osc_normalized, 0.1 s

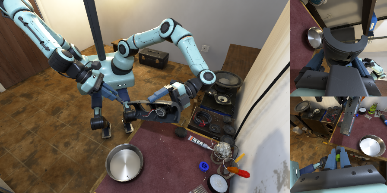R 346 28 214, 21 66 -72, 95 -31 -1, 15. L 485 173 227, 19 -95 -26, -32 -31 90, 88. Camera 823 35 624, -71 20 -67, 27 96 -1

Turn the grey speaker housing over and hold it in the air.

[0.013, 0.061, -0.077, 0.061, -0.030, -0.010, 1.00, -0.036, 0.020, 0.022, -0.023, -0.127, -0.031, -0.66]
